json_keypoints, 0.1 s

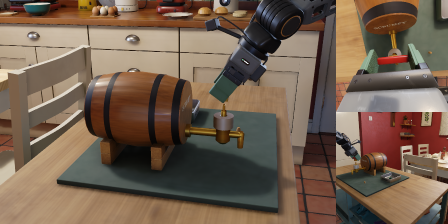R 554 250 186, 57 -3 -82, -7 -100 -2, 71. Camera 531 1060 438, 16 -92 -36, -99 -17 -1
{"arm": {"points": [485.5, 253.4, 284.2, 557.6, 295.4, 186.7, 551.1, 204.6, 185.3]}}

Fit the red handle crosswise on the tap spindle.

{"arm": {"points": [485.6, 253.3, 278.6, 557.9, 289.1, 181.1, 551.8, 208.7, 180.4]}}
